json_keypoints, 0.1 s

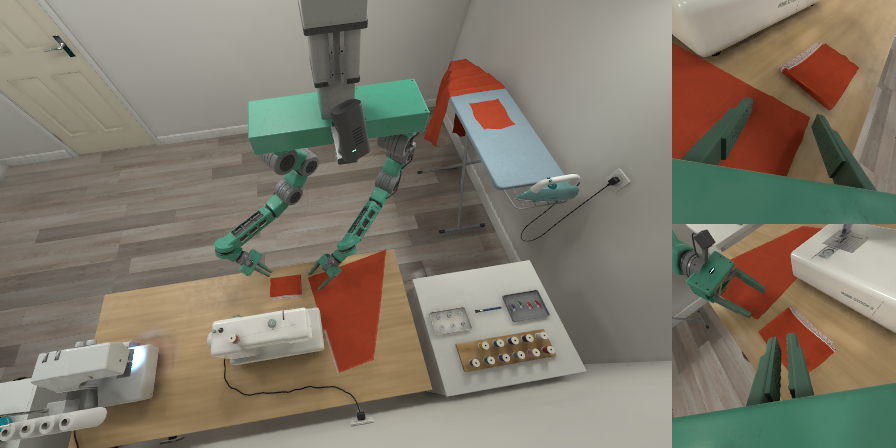R 324 -380 120, 44 69 -58, 85 -53 0, 10. L 357 -187 26, 37 -72 -58, -89 -46 1, 80. Base. Camera 784 -97 1377, -47 4 -88, 16 99 -4
{"right": {"points": [271.4, -463.1, 189.8, 310.8, -372.3, 120.3, 336.4, -388.4, 120.3]}, "left": {"points": [312.7, -100.6, 95.6, 312.9, -210.5, 26.2, 401.6, -164.1, 25.2]}, "base": [0.0, 0.0, 0.000]}

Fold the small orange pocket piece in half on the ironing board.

{"right": {"points": [271.6, -463.0, 190.0, 311.1, -372.2, 120.5, 336.7, -388.4, 120.5]}, "left": {"points": [319.0, -83.3, 129.5, 316.0, -192.7, 59.3, 405.9, -148.5, 58.2]}, "base": [-0.1, 0.2, 0.000]}
